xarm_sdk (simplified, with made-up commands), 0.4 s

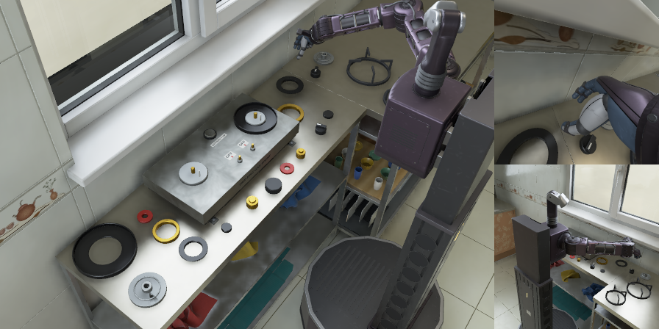R 618 -318 94, 27 22 -94, 64 -77 1, 46, tips 13 10 104, 20 68 105, 6 69 105, -8 34 56, -18 32 50. Base. Camera -221 1053 1232, 42 -53 -74, -79 -62 0
arm.set_servo_cartesian([618.0, -317.9, 94.2, 179.6, -20.3, 39.9])
arm.set_gripper_position(483)
arm.move_thumb(12.6, 9.8, 104.3)
arm.move_index(20.4, 67.9, 104.9)
arm.move_middle(5.5, 68.5, 104.6)
arm.move_ring(-8.0, 33.8, 55.6)
arm.move_little(-17.8, 32.4, 49.7)
base.move(0.0, 0.0, 0.0)

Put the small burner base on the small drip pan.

arm.set_servo_cartesian([615.1, -330.5, 93.6, 179.3, -19.2, 39.9])
arm.set_gripper_position(427)
arm.move_thumb(12.6, 14.8, 104.3)
arm.move_index(20.4, 62.9, 104.9)
arm.move_middle(5.5, 64.5, 104.6)
arm.move_ring(-8.0, 33.8, 55.7)
arm.move_little(-17.7, 32.5, 49.5)
base.move(0.0, -0.1, 0.0)
